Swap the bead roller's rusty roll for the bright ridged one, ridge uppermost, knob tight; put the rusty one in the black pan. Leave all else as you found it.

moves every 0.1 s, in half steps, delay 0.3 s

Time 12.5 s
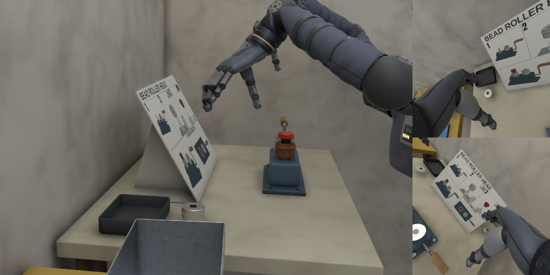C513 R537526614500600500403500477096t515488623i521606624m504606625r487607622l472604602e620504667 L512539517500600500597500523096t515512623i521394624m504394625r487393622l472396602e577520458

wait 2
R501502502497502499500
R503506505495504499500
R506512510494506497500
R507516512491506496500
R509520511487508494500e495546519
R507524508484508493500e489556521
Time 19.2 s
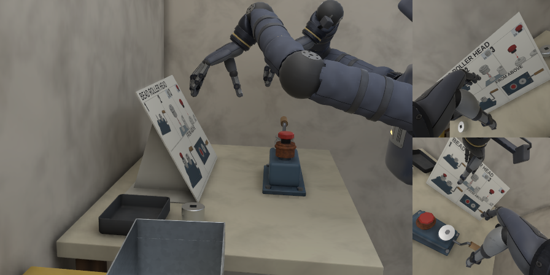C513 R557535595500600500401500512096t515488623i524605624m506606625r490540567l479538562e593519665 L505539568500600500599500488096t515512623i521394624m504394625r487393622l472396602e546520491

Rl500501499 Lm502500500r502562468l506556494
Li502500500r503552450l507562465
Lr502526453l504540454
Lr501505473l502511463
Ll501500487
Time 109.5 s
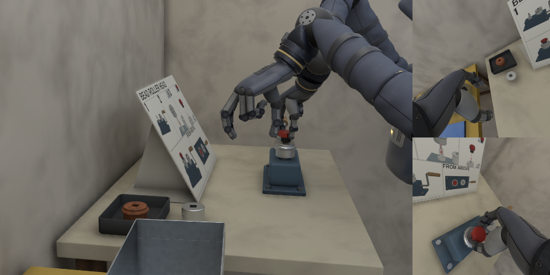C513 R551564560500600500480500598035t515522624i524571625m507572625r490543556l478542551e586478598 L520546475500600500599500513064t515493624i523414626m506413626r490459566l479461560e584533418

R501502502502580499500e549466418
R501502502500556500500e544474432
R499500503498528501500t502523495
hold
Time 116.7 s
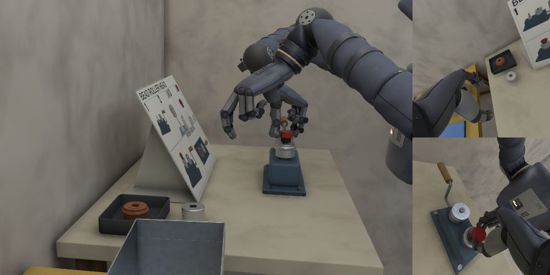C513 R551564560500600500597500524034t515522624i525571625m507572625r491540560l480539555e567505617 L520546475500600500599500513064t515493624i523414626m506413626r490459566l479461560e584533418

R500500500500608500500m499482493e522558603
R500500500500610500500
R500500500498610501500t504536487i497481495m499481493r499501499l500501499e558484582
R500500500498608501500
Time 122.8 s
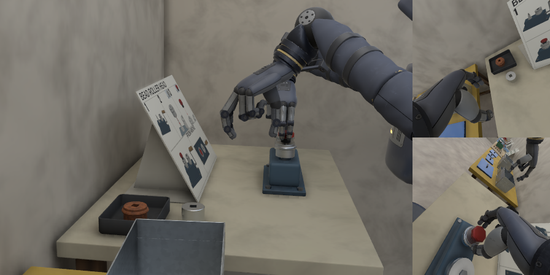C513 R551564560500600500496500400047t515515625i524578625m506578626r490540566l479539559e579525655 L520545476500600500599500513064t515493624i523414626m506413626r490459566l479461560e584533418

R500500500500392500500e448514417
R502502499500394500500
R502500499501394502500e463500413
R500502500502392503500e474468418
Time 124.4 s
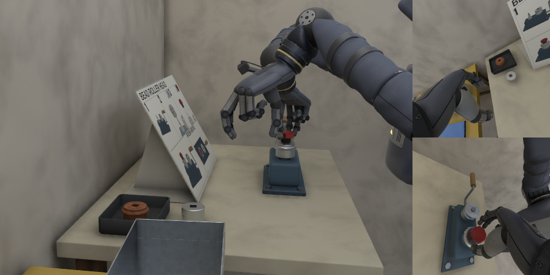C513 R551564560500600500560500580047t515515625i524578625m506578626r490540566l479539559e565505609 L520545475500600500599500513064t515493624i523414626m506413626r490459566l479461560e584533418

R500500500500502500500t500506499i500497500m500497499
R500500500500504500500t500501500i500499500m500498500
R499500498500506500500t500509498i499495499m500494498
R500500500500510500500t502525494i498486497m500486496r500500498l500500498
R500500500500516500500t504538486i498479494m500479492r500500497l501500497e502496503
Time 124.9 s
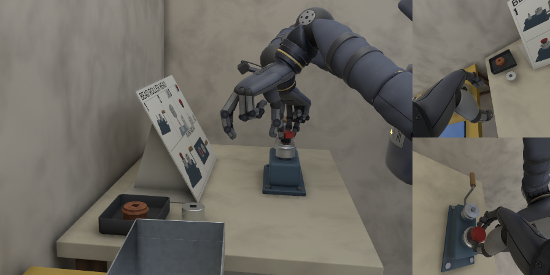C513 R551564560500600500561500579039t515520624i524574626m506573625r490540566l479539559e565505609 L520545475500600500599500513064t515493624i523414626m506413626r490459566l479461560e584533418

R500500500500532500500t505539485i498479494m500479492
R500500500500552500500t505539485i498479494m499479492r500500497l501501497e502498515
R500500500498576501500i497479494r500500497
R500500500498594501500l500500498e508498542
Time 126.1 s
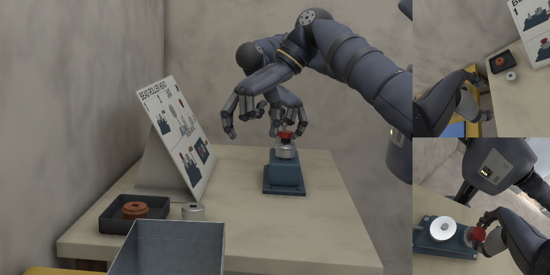C513 R551564560500600500584500445034t515522624i525571625m505571625r490541557l478541552e571514638 L520545476500600500599500512064t515493624i523414626m506413626r490459566l479461560e584533418

R500500500498606501500t503531490r499501499e567444546
R499500498498602501500
R499500498498596501500e567406495
R499500498499588498500
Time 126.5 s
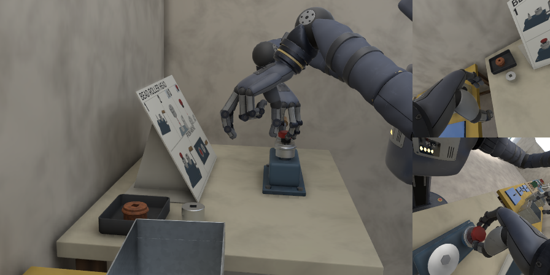C513 R551564560500600501518501402034t515522624i524571625m505571625r490542556l478542551e584508652 L520545475500600500599500513064t515493624i523414626m506413626r490459566l479461560e584533418

R501500497499582498500t503532489r500501500e571370428
R501500497500580500500
R501500497500580500500
R501500497500580500500t504534488m500483494e608384297
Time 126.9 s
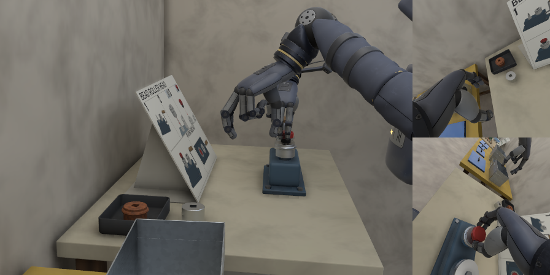C513 R551564560500600500452500412034t515522624i524571625m505570625r490542556l478542551e598486645 L520545475500600500599500513064t515493624i523414626m506413626r490459566l479461560e584533418

R499500498500572500500
R500500500500562500500e559468377
R500500500500558500500e520492444
R498500501500564500500e499500470
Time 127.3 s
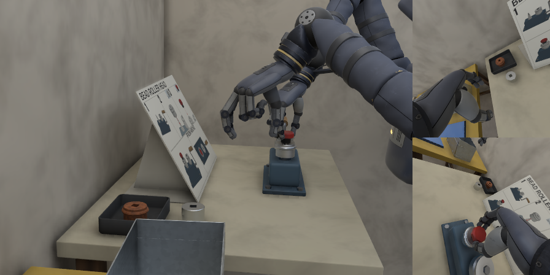C513 R551564560500600500412500452034t514522624i524571625m505571625r490543556l478542551e617462608 L520546475500600500599500512064t515493624i523414626m506413626r490459566l479461560e584533418

R499500498500582500500e476506475
R499500498500600500500e450514478
R499500498500608500500e428524480
R499500498500610500500t503533489m500484494e410536486
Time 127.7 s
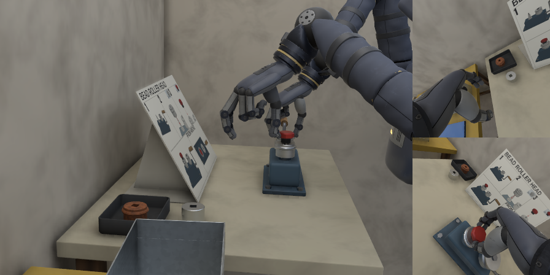C513 R551564560500600500400500507034t515522624i524571625m505570625r490543556l478542551e618461599 L520545475500600500599500513064t515493624i523414626m506413626r490459566l479461560e584533418

R499500498500610500500e399548490
R499500498500608500500e393558496
R499500498499608498500e394568505
R499500498497610499500e397580514
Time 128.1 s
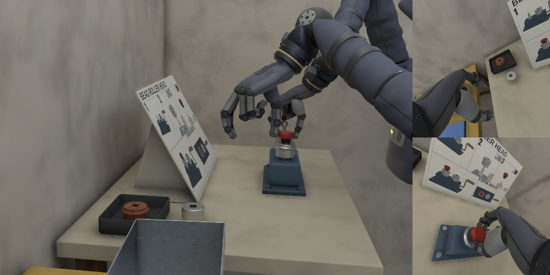C513 R551564560500600500428500570034t515522624i524571625m505570626r490543556l478542551e601468596 L520545475500600500599500513064t515493624i523414626m506413626r490459566l479461560e584533418

R500500500499610498500e416574515
R500502500501604497500e481522467
R502502499502588499500e536476428
R502500499499566503500e549470425
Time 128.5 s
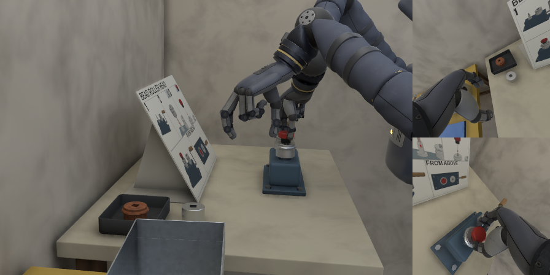C513 R551564560500600500500500600034t514522624i524571625m505571626r490543556l478542551e580483598 L520546475500600500599500513064t515493624i523414626m506413626r490459566l479461560e584533418

R500500500498536501500
Re508496486
hold
hold
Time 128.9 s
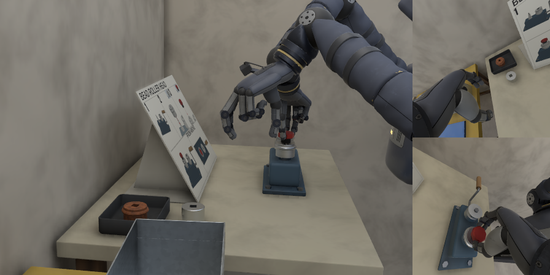C513 R551564560500600501555500584034t515522624i524571625m505571625r490543556l478542551e587479585 L520545475500600500599500513064t515493624i523414626m506413626r490459566l479461560e584533418

R499500498500498500500t503522494i499489497m500489496
R500500500499496498500t501505499i500497499m500497499
R500500500500494500500t500499500i500501500m500501500e496502509
R500500500500492500500t499498500i500502500m500502500e494504513
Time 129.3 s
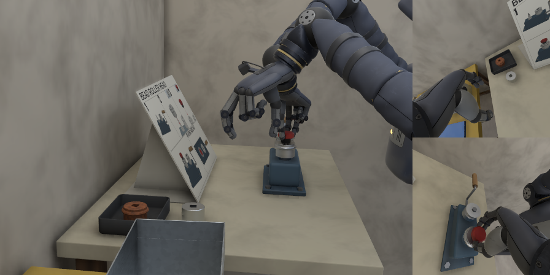C513 R551564560500600500556500583034t514522624i524571625m505571625r490543556l478542551e587479585 L520545475500600500599500513064t515493624i523414626m506413626r490459566l479461560e584533418

R499500498500480500500t499497500i499503500m500503500e493504516
R500500500500464500500t499494500i500505500m500505500r500500501l500500501e487504526
R501500502500434500500t500495500i500506500m501506500r500499502l501498503e473512553
R501502502500408500500t500497500i500503500m501504500r500498506l501497504e458528578
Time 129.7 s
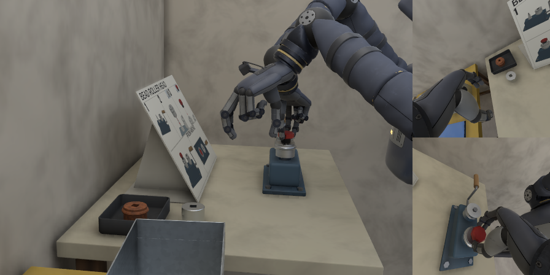C513 R551564559500600500551500586039t515519624i524573625m505573626r490543556l478542551e586479587 L520546475500600500599500513064t515493624i523414626m506413626r490459566l479461560e584533418

R498500501498396501500t501500500m501501500r500499504l500499503e469526577
R497498499498394501500i500499500l500499502
R499498498500394500500r500500502l500500502e502504566
R502498499501394502500
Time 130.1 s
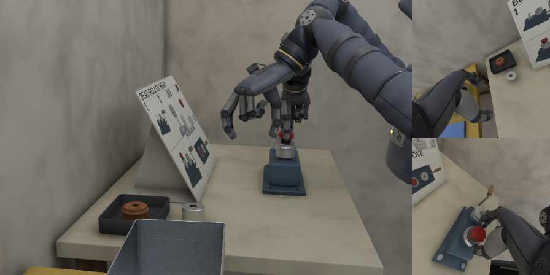C513 R551565560501600500499500600049t514515624i524579625m506579626r490541560l479540554e580484601 L520546475500600500599500513064t515493624i523414626m506413626r490459566l479461560e584533418

R501500502500392500500r500500502
R499500503500392500500r500500502l501500502
R499500503500394500500r500500502e514528606
R500500500500394500500r500500502
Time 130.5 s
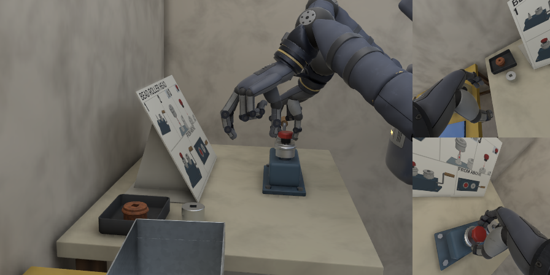C513 R551564559500600500428500569048t515515624i524578625m506578626r490541563l478539556e581485617 L520546475500600500599500513064t515493624i523414626m506413626r490459566l479461560e584533418

R502500499500394500500l500500502e517554611
R500500500498394501500r500499501
R499500503498402501500r500499501e521562587
R499502503500410500500
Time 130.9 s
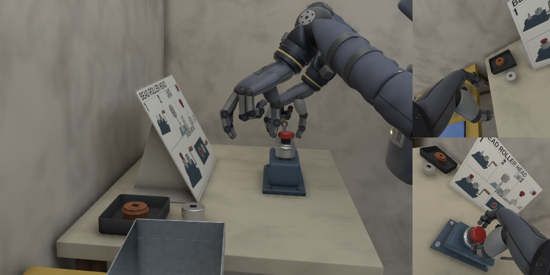C513 R551564559500600501401501487048t515515624i524578625m506578626r490541565l479539558e584494640 L520545475500600500599500512064t515493624i523414626m506413626r490459566l479461560e584533418

R497500499499414498500
R497500499499416498500e488576535
R498500501500418500500e470598520
R498500501500412500500e454624504
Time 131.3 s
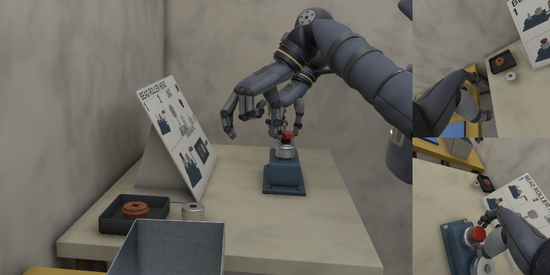C513 R551564560500600501427500432048t515515624i524578625m506578626r490540566l478539560e587507655 L520545475500600500599500512064t515493624i523414626m506413626r490459566l479461560e584533418

R498502501500406500500e449612481
R500502500500400500500
R502500499500394500500
R502500499500392500500
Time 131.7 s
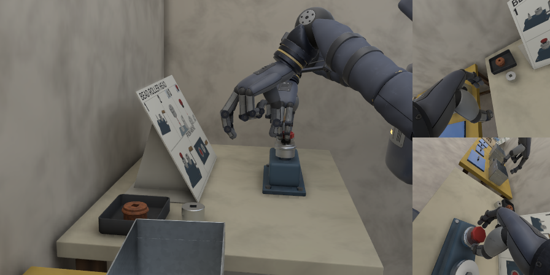C513 R551564560500600500481500402048t515515624i524578625m506578626r490540566l478539560e579529656 L520545475500600500599500513064t515493624i523414626m506413626r490459566l479461560e584533418

R500502500500392500500e449516421
R499502498500392500500e455492415
R499500498501392502500
R500500500501392502500e466474411
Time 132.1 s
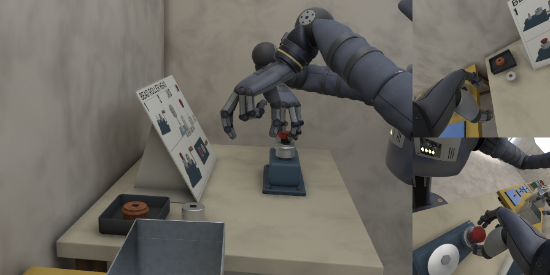C513 R551564560500600500555500417048t515515624i524578625m506578626r490540566l478539560e568537643 L520545475500600500599500513064t515493624i523414626m506413626r490459566l479461560e584533418

R500500500501392502500e478442420
R500500500501392502500e491416426
R502500499501392502500e505398430
R500500500501392502500e519386430
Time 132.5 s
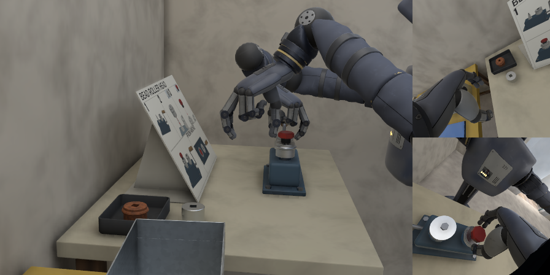C513 R551564559500600499598499482048t515515624i524578625m506578626r490540566l478539560e561531625 L520545475500600500599500513064t515493624i523414626m506413626r490459566l479461560e584533418

R500498500501394502500e526398438
R500498500500414500500e523432456
R501500502500440500500e515464477
R501500502500468500500
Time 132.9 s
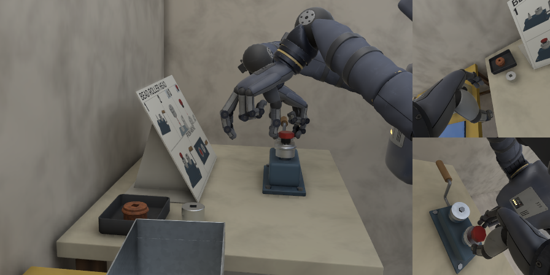C513 R551565559500600500582500558048t515515624i524578625m506578626r490540566l478539560e564509611 L520546475500600500599500513064t515493624i523414626m506413626r490459566l479461560e584533418

hold
hold
Rt500502500i500498500m500498499
R498500501500502500500t500510500i500490500m500489499
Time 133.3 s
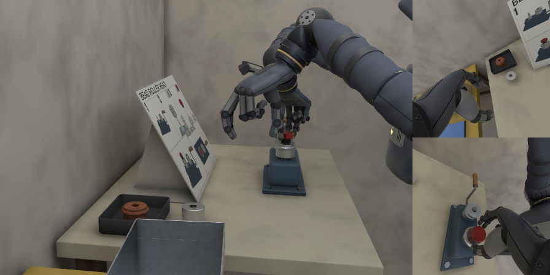C513 R551564560500600500554500584048t515515624i524578625m506578626r490540566l478539560e566504608 L520546475500600500599500513064t515493624i523414626m506413626r490459566l479461560e584533418

R498500501500504500500t500512500i500488500m500488500
R500500500500508500500t500504500i500499500m500499500
R500502500500512500500t501515496i499495498m500495497r500500498l501500498
R499502498500520500500t503530490i498488496m499487494r500500497
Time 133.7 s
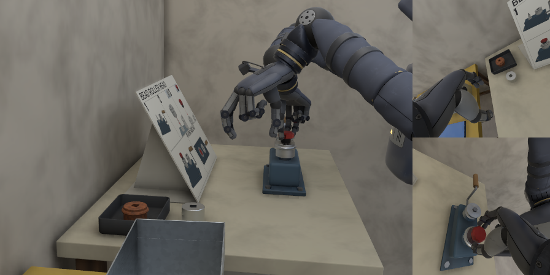C513 R551564560500600500555500583037t515520625i524572626m506572626r490540566l478539560e565504608 L520545475500600500599500513064t515493624i523414626m506413626r490459566l479461560e584533418

R500500500500538500500t505538485i497482495m499482493l501500497e501500506
R501500502500558500500m499482493r500500497
R501500502500582500500t505538485i497479494m500479492r500500497l501500497e503500528
R503500501498600501500i498479494e508496544
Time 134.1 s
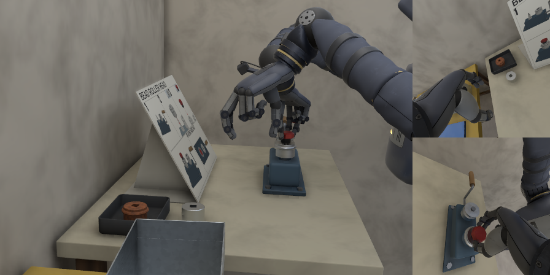C513 R551564559500600500568500573034t515523624i524572625m506573625r490540563l479539558e565505609 L520546475500600500599500513064t515493624i523414626m506413626r490459566l479461560e584533418

R503500501498608501500t504537485m500480493r500500497l500500498
R500500500497610499500l500500498e508522581
R500500500499610498500e509544597
R500500500500610500500t503538485r500501498l500501498e514560606
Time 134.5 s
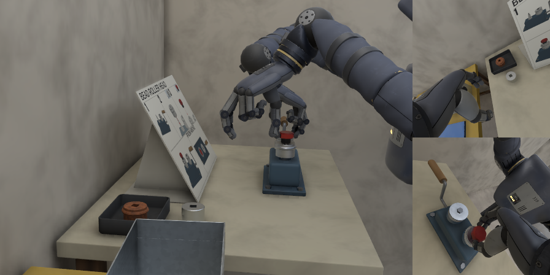C513 R551564560499600500599501513034t516523624i524571625m507572624r490540560l479539555e567505617 L520546475500600500599500512064t515493624i523414626m506413626r490459566l479461560e584533418

R502500499500610500500e524556604
R502500499500610500500
R502500499500610500500t503537486i497481495r500501499l500501499e558480579
R501500497500610500500
